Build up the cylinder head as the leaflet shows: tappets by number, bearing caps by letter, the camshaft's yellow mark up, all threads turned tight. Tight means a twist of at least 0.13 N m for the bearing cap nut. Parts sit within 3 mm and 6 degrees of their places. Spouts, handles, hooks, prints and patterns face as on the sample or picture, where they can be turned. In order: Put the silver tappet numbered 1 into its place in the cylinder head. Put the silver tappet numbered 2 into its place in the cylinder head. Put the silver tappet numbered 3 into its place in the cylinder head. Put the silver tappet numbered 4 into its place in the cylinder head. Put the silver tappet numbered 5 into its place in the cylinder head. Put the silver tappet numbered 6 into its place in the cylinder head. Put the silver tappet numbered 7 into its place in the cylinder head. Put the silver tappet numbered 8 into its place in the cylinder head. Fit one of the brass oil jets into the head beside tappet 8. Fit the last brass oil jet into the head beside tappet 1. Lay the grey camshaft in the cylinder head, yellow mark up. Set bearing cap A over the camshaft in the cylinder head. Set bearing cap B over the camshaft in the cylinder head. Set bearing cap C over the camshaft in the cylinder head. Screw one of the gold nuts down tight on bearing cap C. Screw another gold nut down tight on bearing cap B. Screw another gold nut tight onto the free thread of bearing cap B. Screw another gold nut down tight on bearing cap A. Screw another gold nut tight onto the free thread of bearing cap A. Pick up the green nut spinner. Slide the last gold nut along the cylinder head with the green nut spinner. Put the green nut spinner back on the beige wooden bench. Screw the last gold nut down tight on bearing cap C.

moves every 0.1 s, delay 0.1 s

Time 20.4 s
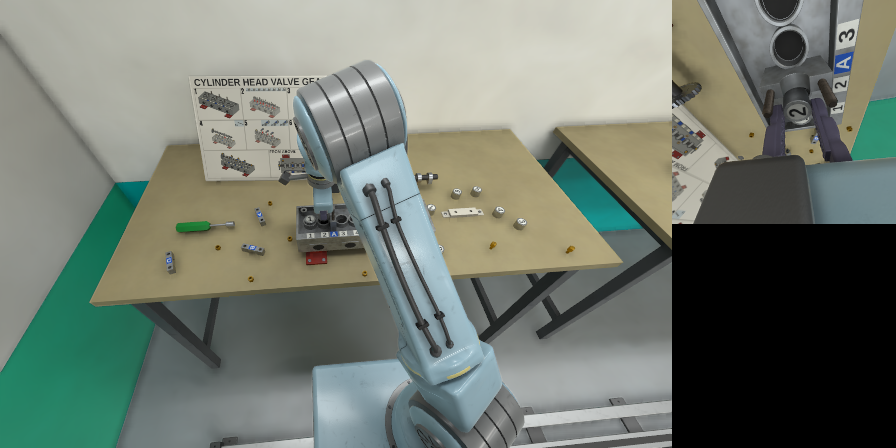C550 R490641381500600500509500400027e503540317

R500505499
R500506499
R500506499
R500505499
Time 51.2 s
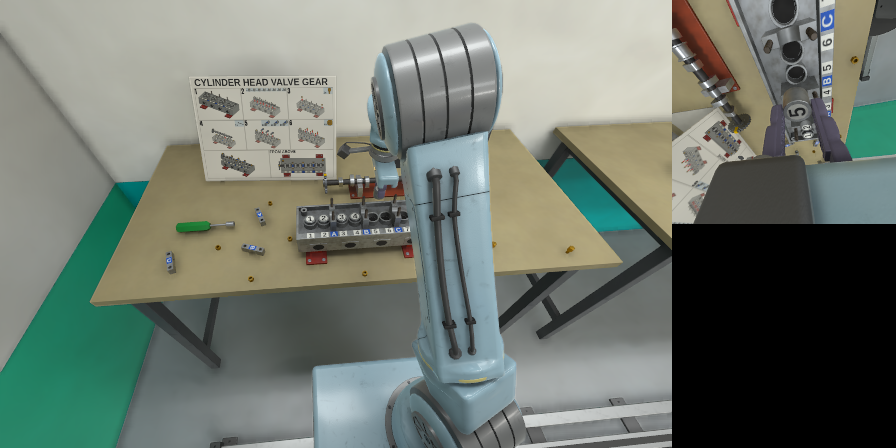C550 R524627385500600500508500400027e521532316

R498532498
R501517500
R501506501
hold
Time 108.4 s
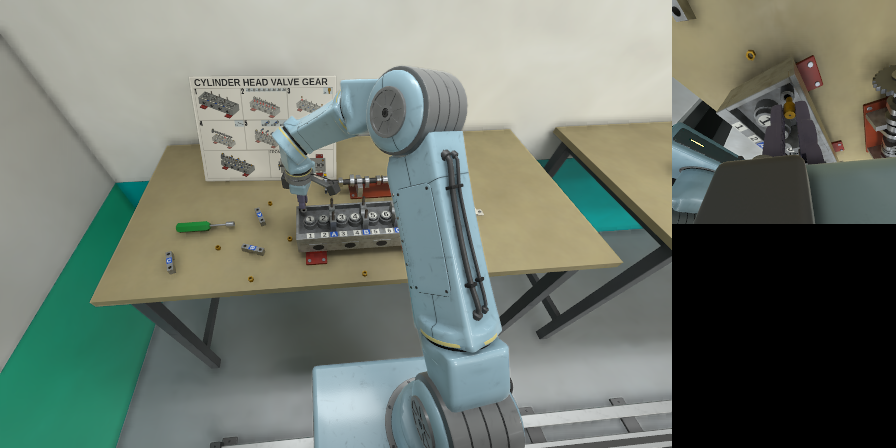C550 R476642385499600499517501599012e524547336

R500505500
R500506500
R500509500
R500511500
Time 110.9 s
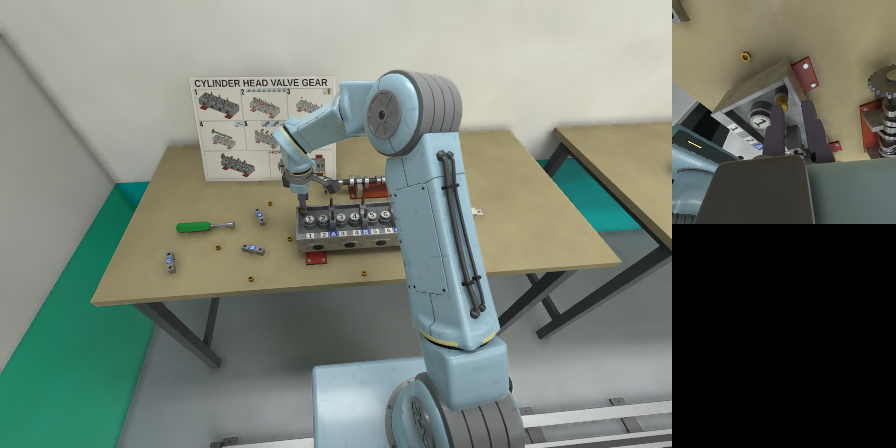C550 R475643387500600500517500599018e523548338

R500523502
hold
hold
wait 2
R500513502
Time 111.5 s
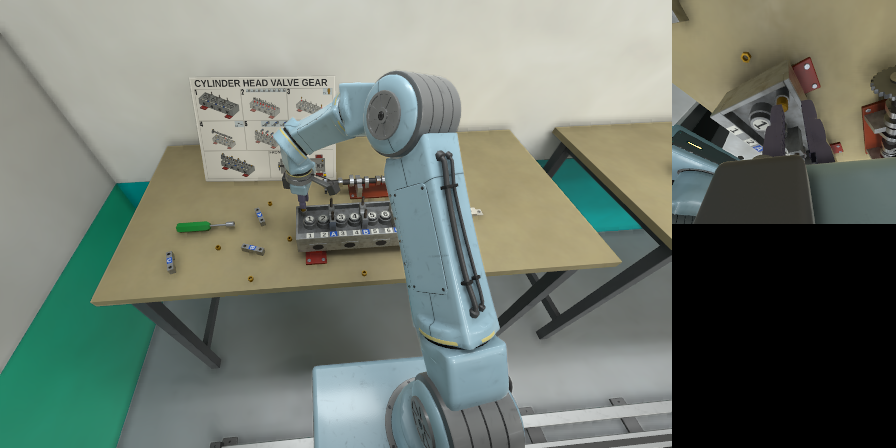C550 R475644387499600499517501599018e523549338

R503504504500499499523
R515500510502498499500
R528498517504497499500
R539499522505495499500
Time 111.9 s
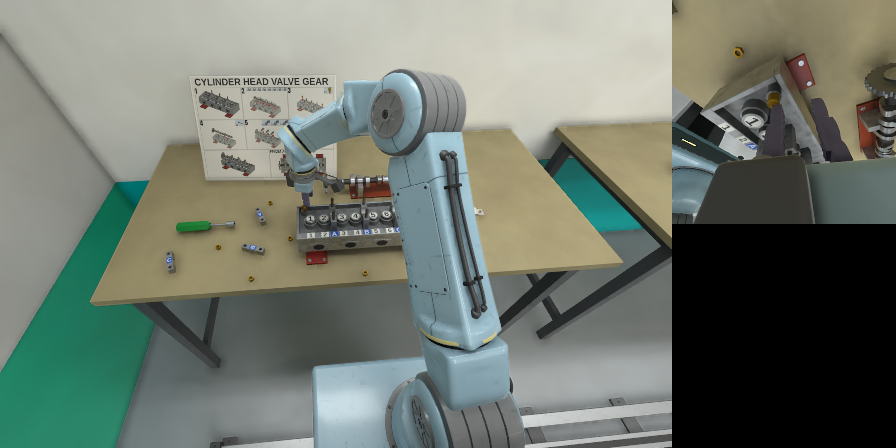C550 R480643389501600500515499599034e525548337

R541502524505494499500
R542503524505494500500
R543504524505495500500
R543504524505495499500
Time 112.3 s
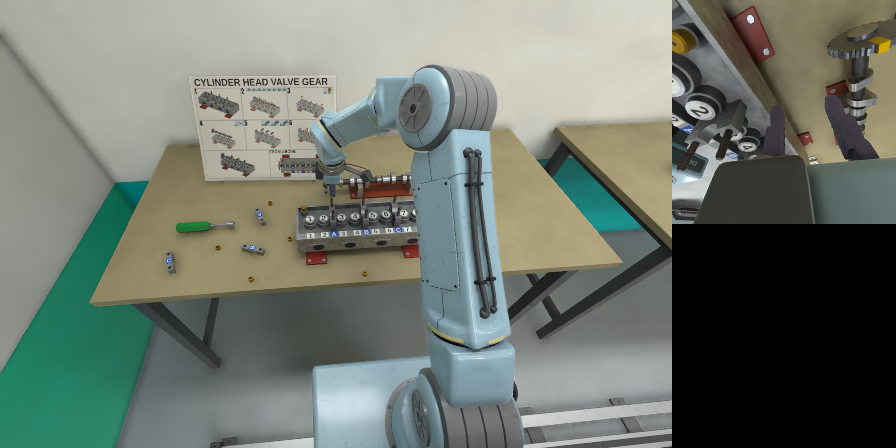C550 R498644400501600508506492599041e534548338

R542504524505494499500
R542503524506494500500
R542502524506495501500
R541503524505495500500
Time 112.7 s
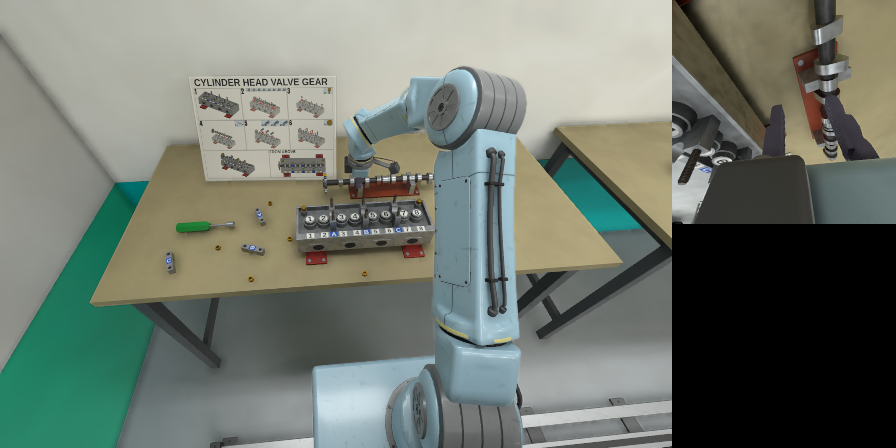C550 R517645411500599516498484599041e544550341

R537504522504495500500
R526507516503496500500
R515509510502498500500
R506507506
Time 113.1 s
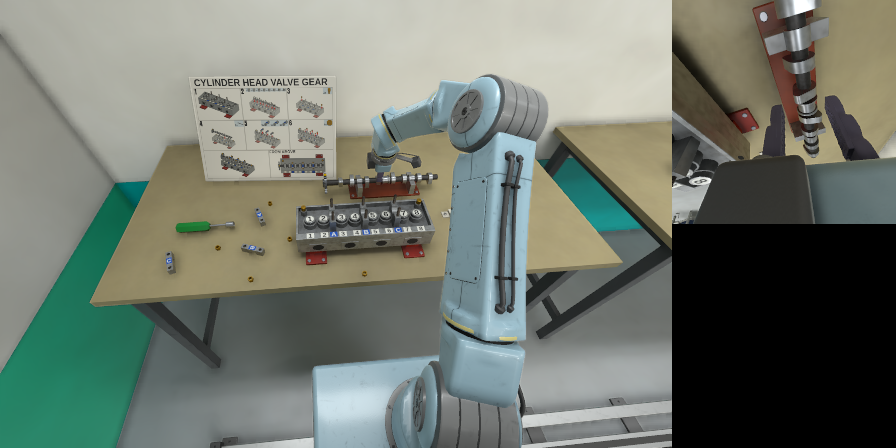C550 R531648419499598521491479597041e554553343

hold
hold
hold
hold
R500508503500499500500
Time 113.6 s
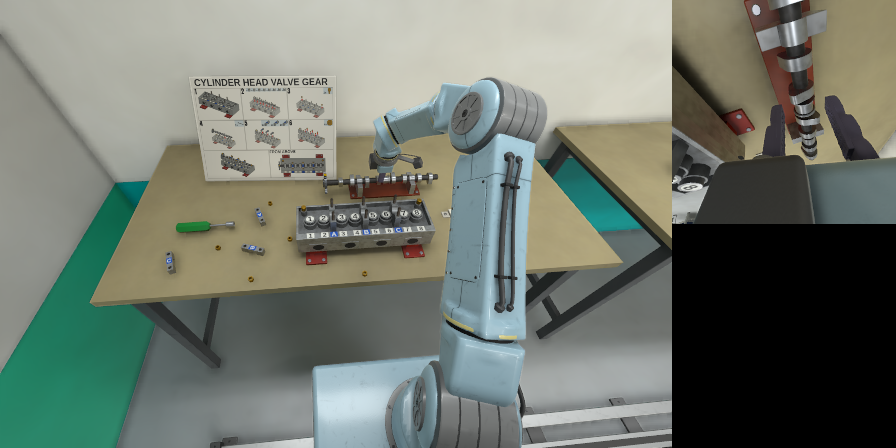C550 R532649420499598522491478597041e555555344

R500516505
R500520506
R499518506
R499514506
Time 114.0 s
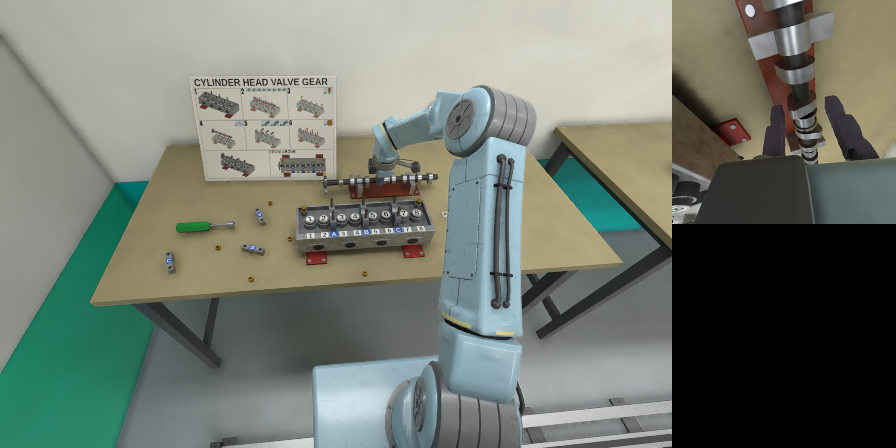C550 R532655423498598522490478597041e555559347

R500510506
hold
hold
R500500500501500500480
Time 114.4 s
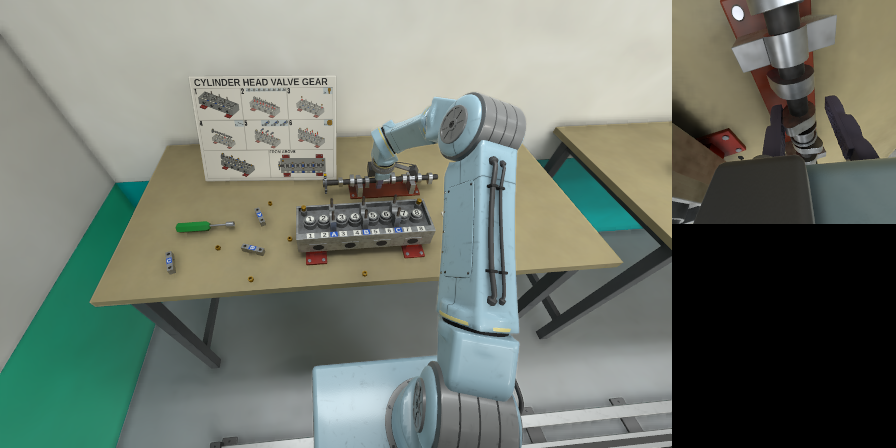C550 R531659424498598522490478597041e554563350

hold
hold
hold
hold
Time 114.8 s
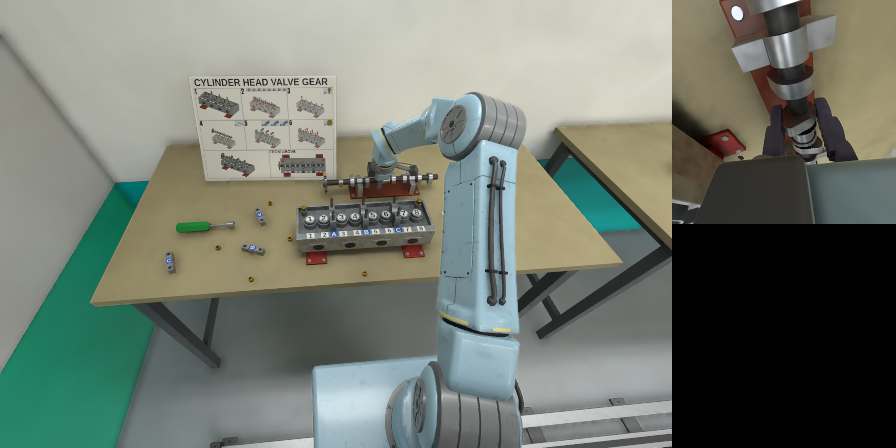C550 R531659424498597523490477597030e554562350

hold
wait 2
R500487500
R499474499
R497459496
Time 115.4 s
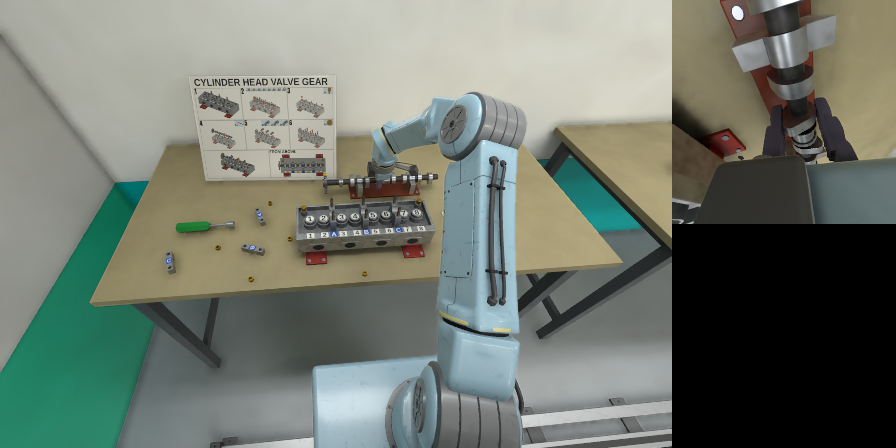C550 R532659424499598521490479597030e555562349

R495448490
R492453481
R488461473
R485473467e498473476
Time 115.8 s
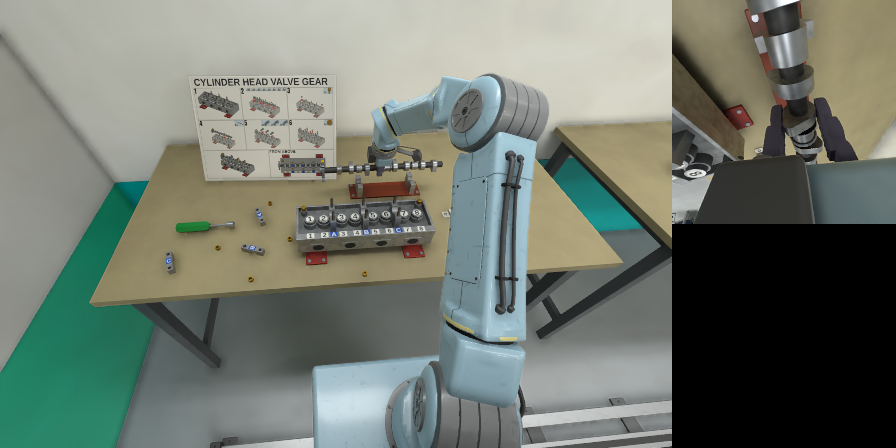C550 R529642420499598522490478597030e554551341

R484479465e497475476
R484482463e493475474
R482483461e491476473
R483483462e490477472
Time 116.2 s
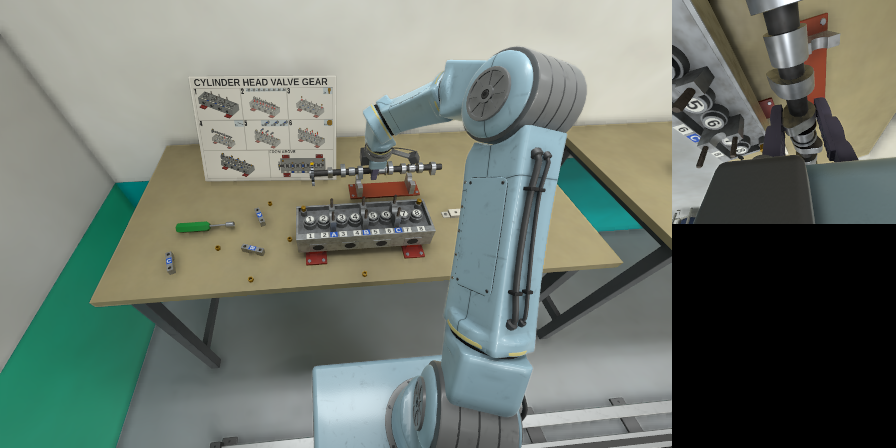C550 R523634404499598522491478597030e552540330

R483483462
R483483462
R483487462
R485499466
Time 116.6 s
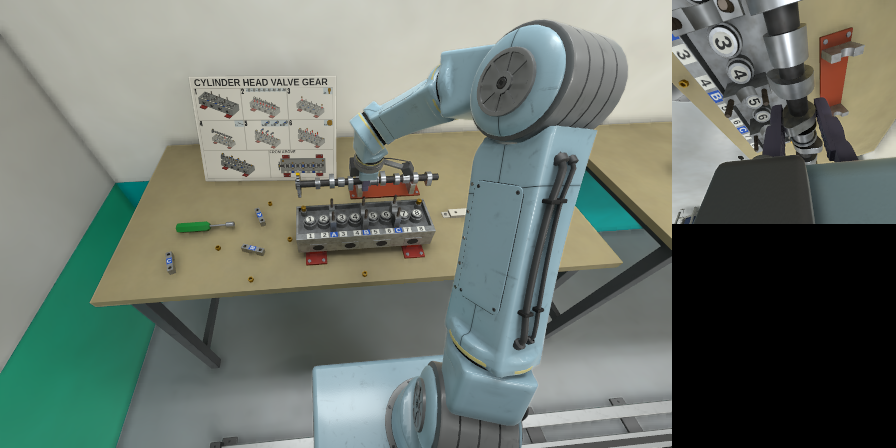C550 R516629388499598522490478597030e548531318

R488512472
R493521484501499500500
R498521494
R500512499
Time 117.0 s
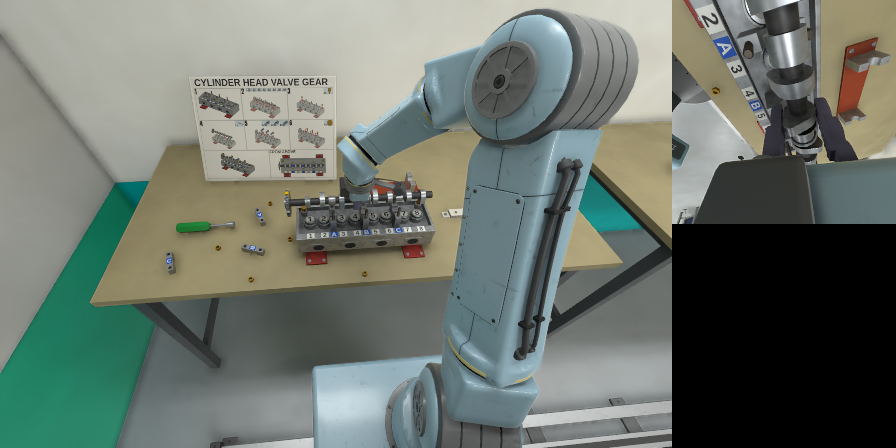C550 R511634376499598522490478597030e544529315

hold
R500494499
hold
R500495499502500501500
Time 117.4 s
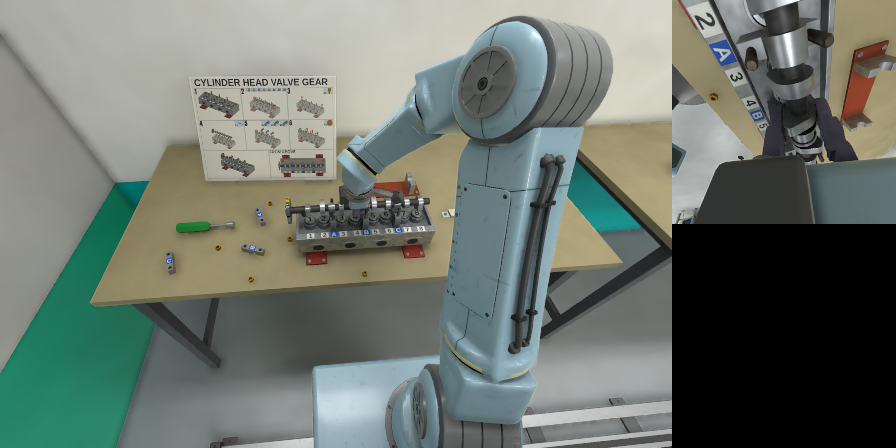C550 R511639376499598522490478597030e543530317

hold
hold
hold
R500496499
R501498499
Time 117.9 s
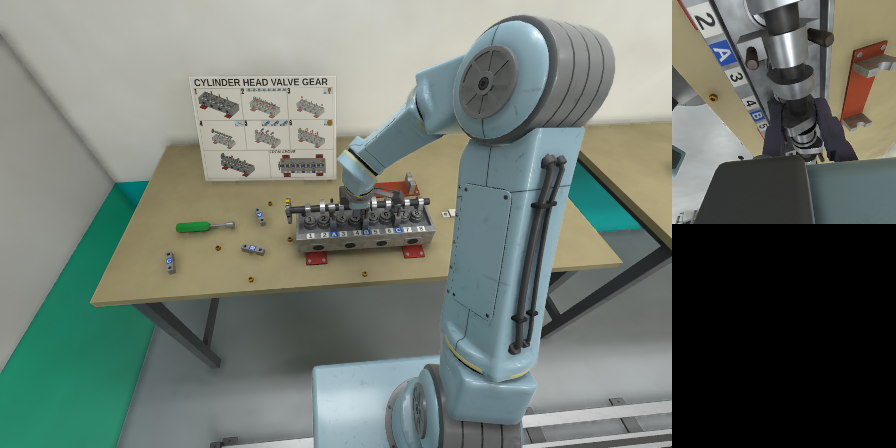C550 R511639376498597523490477597030e543530317

R502500499
R501501499
R500501499501501500500
R500500499
